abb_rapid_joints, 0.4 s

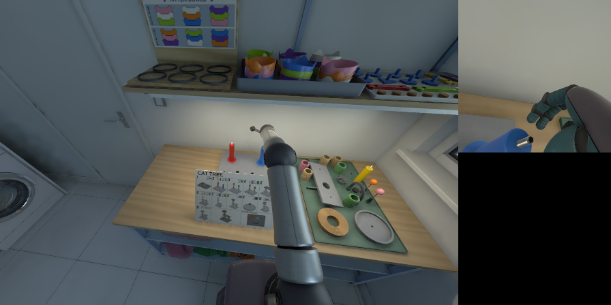R joints -7 69 -11 43 -18 38 47, 820 -9 175, 1 0 -100, 87 -50 1, 46, tips 14 16 124, 24 76 125, 7 76 125, -10 41 64, -22 40 56. Torso joints 772. Base. Camera 26 163 862, 72 8 -69, 11 -99 0
MoveAbsJ [-6.9,69.3,-10.7,42.8,-17.6,38.2,46.6], vmax, fine, tool0;
g_MoveTo 45.5;
Set_thumb [14.0,15.9,124.2];
Set_index [23.6,76.4,125.3];
Set_middle [6.7,76.3,125.2];
Set_ring [-9.6,40.9,63.6];
Set_little [-22.0,39.6,56.3];
Set_torso [771.5];
Set_base [0.0,0.0,0.0];

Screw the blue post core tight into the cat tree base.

MoveAbsJ [-6.1,69.5,-3.4,41.8,-17.1,34.4,32.2], vmax, fine, tool0;
g_MoveTo 42.2;
Set_thumb [17.0,19.6,124.7];
Set_index [23.6,77.1,125.3];
Set_middle [6.7,76.2,125.1];
Set_ring [-9.6,41.0,65.5];
Set_little [-21.6,39.6,59.4];
